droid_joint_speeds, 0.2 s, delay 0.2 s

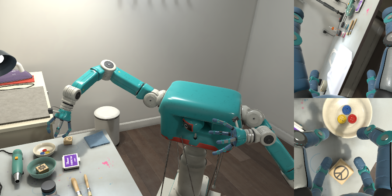R joints 21 117 -22 91 -72 50 -27, 486 -635 89, 48 -15 -86, -79 -51 -35, 57, tips 0 -35 123, 35 0 123, 0 35 123, -35 0 123. L joints 39 48 1 144 -95 53 -102, 377 110 208, 33 -94 -9, -91 -29 -29, 126, tips 0 73 123, 73 0 123, 0 -73 123, -73 0 123. Torso joints 213. Camera 1350 125 807, -86 -29 -42, -35 94 5

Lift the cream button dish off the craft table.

[0.00, -0.01, 0.00, -0.01, -0.01, 0.01, 0.00, 0.55, 0.000, 0.000, 0.000, 0.000, 0.000, 0.000, 0.000, 0.000, 0.000, 0.000, 0.000, 0.000, 0.01, 0.00, -0.01, 0.00, -0.01, 0.00, 0.01, 0.00, 0.000, 0.000, 0.000, 0.000, 0.000, 0.000, 0.000, 0.000, 0.000, 0.000, 0.000, 0.000, 0.000]
